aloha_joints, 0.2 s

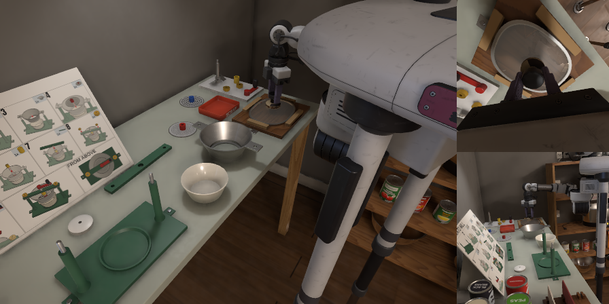R joints 80 99 -77 114 -76 98 -38, 642 -156 876, 0 0 -100, -96 27 0, 38. Torso joints 496. Base. Camera -64 517 1360, 66 -44 -61, -56 -83 1
[1.391, 1.732, -1.345, 1.998, -1.327, 1.707, -0.659, 0.35, 0.496, 0.000, 0.000, 0.000]

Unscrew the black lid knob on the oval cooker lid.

[1.392, 1.736, -1.349, 2.001, -1.326, 1.702, -1.128, 0.26, 0.497, 0.000, 0.000, 0.000]
